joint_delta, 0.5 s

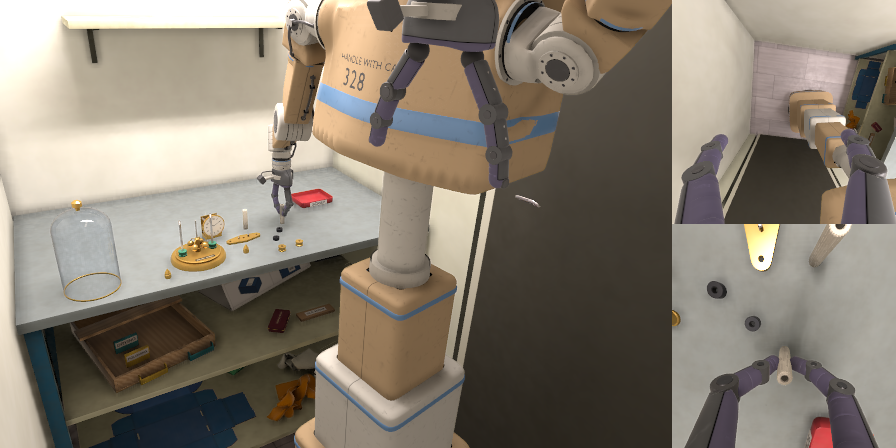R joints -8 24 118 46 13 -71 -36, -138 -637 845, 0 1 -100, -3 -100 -1, 9, tips 0 -12 146, 0 13 146. L joints 149 37 -123 109 -84 44 -120, 332 307 1368, 0 0 -100, 0 -100 0, 126, tips 0 75 146, 0 -74 147. Torso joints 733. Base. Camera 706 600 1507, -59 -68 -43, -76 64 4

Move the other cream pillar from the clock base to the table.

R501500499499500503501508t500495500i500505500 L500500500500500500500500 B500500500
